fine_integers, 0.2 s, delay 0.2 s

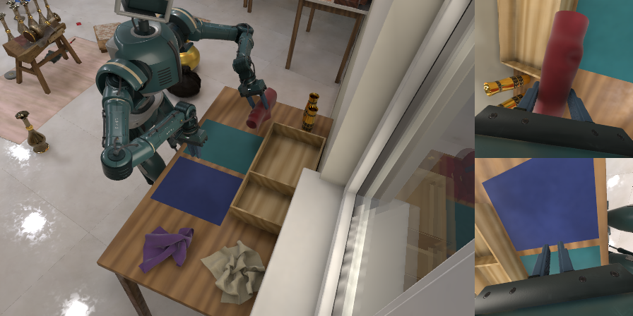R 319 -210 120, 17 -2 -99, -98 8 -17, 16. L 475 131 147, 50 -5 -86, -86 8 -50, 52. Base. Camera 705 -979 1102, -18 63 -76, 94 34 6
31944,-20986,12037,-20505,22197,-1979,1576,47461,13086,14675,-18432,20222,-5526,5179,0,0,0

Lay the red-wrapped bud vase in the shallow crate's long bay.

31931,-20982,12042,-20505,22194,-1979,1576,47436,13083,14751,-18424,20214,-5533,4556,306,-1539,-30
